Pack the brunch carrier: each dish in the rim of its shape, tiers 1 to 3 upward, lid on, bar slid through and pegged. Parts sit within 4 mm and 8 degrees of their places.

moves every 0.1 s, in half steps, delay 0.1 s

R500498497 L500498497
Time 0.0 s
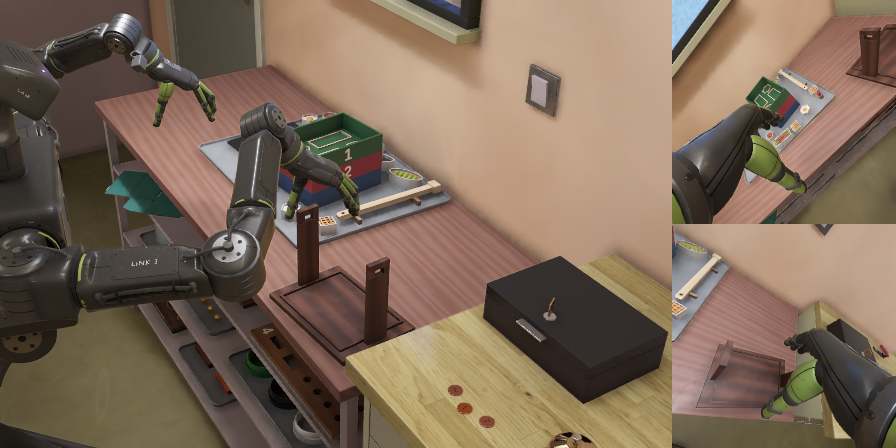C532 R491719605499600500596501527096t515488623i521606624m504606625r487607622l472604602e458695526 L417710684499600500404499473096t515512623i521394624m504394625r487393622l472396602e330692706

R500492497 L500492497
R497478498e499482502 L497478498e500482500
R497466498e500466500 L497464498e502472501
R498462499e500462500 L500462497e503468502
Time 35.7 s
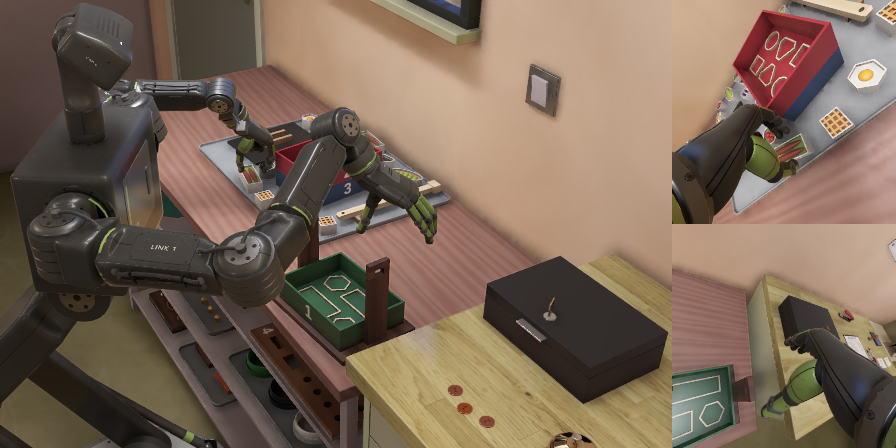C532 R524711575499600500600501492096t515488623i521606624m504606625r487607622l472604602e465688513 L448763726479598506411484457042t515482624i524425625m507425625r490460566l479460559e360711715

L498460499e502500501
L498454499e502502501
L500458497
L500468497
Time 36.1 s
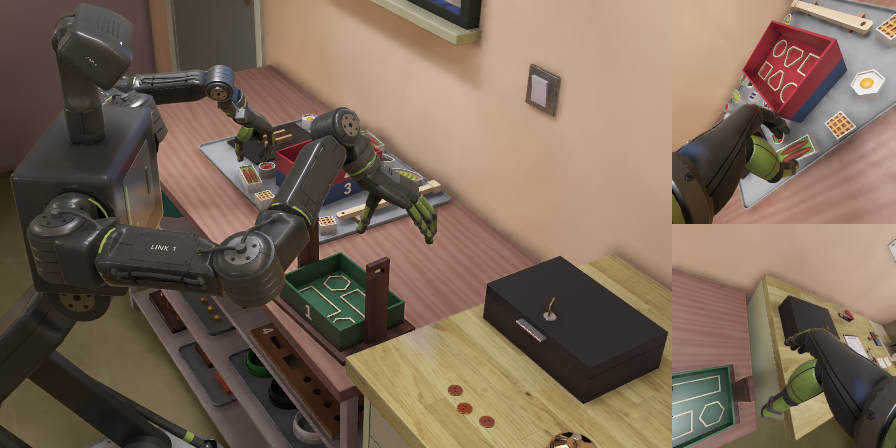C532 R524711575499600500600501492096t515488623i521606624m504606625r487607622l472604602e465688513 L448754726480598506411484457042t515482624i524425625m507425625r490460566l479460559e360710715

hold
L498494499
hold
hold
L500498500498496499500t500506500i500494500m500494500
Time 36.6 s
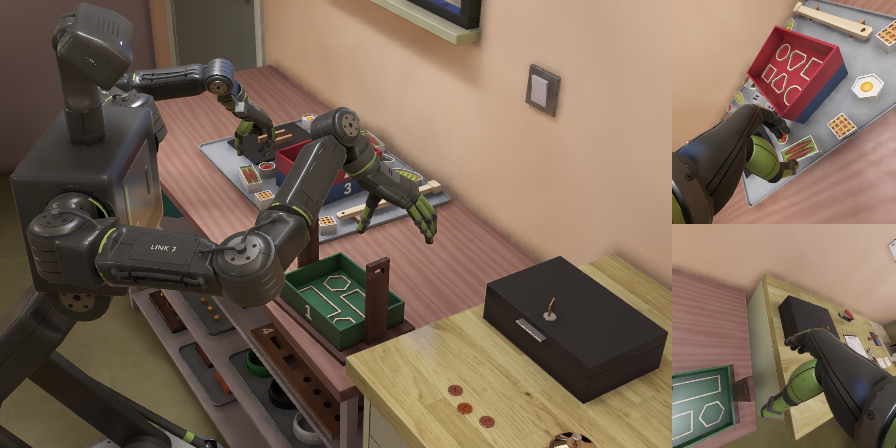C532 R524711575499600500600501492096t515488623i521606624m504606625r487607622l472604602e465688513 L448752726479598506411484457042t515482624i524425625m507425625r490460566l479460559e361710716

L502500501500490497500t500518500i500482500m500482500
L503502502500484497500t501528499i500472499m500471500
L502504504498478496500i500477499
L502504507498470493500e504510501
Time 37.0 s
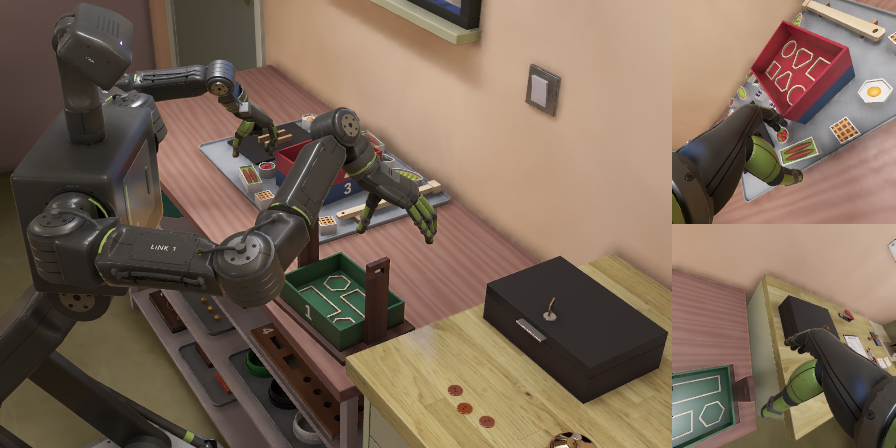C532 R524711575499600500600501492096t515488623i521606624m504606625r487607622l472604602e465688513 L448752727480598503415485449085t515503624i524403625m507403626r490460566l479460559e361710716

L504504508499466492500
L505506506500466493500
L504506505500466493500
L502506504500466493500e510510503
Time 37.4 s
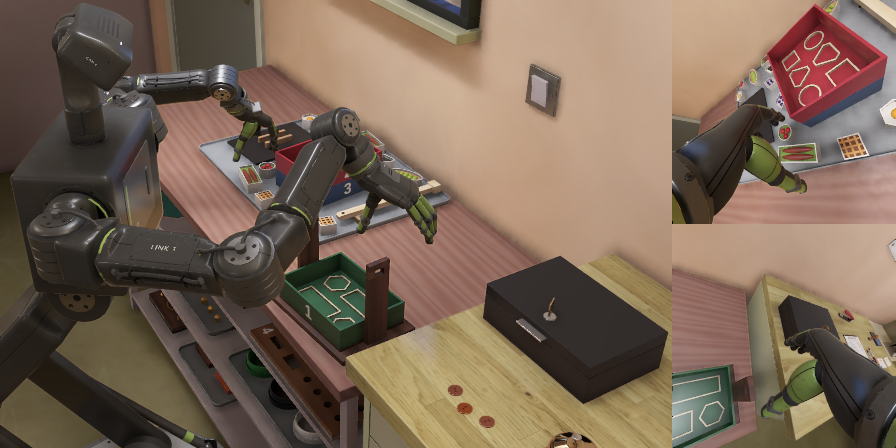C532 R524711575499600500600501492096t515488623i521606624m504606625r487607622l472604602e465688513 L450754729486599498430488430096t515511623i524395624m507395625r490460566l479460559e363711716

L501506506500466493500
L502506504500466493500
L500506503501466491500
L499506502501466491500
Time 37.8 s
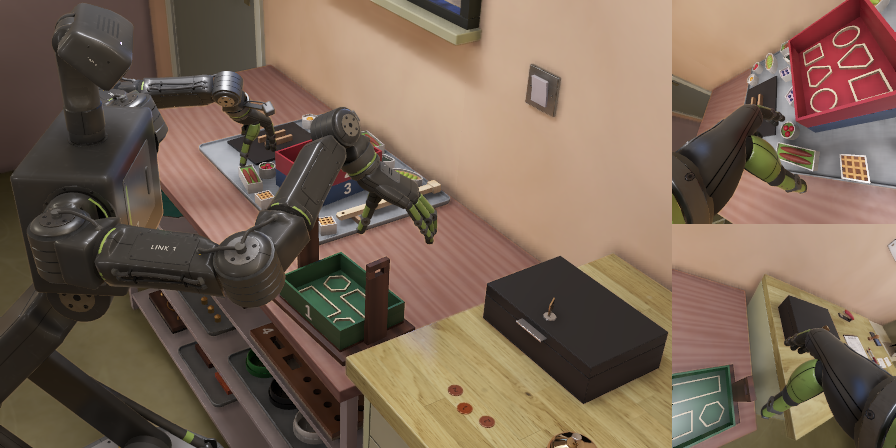C532 R524711575499600500600501492096t515488623i521606624m504606625r487607622l472604602e465688513 L451756730492600495450492414096t516511623i524395624m507395625r490460566l479460559e365712717

L498506499502466494500e514510505
L497506498502466494500
L497506498503468492500
L496506495505468494500
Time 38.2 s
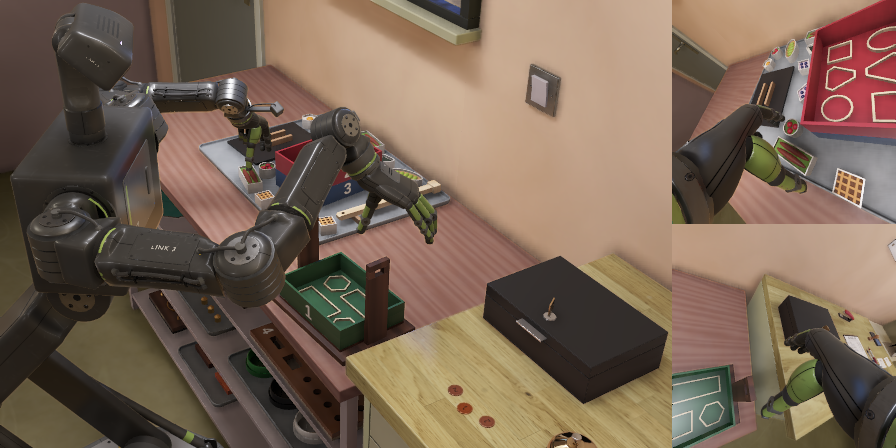C532 R524711575499600500600501492096t515488623i521606624m504606625r487607622l472604602e465688513 L450758730499600496474496404096t516511623i524395624m507395625r490460566l479460559e368714718

L495506494505466494500
L495506494505466494500
L494506491505466494500e522482514
L493506490505466494500e525470516
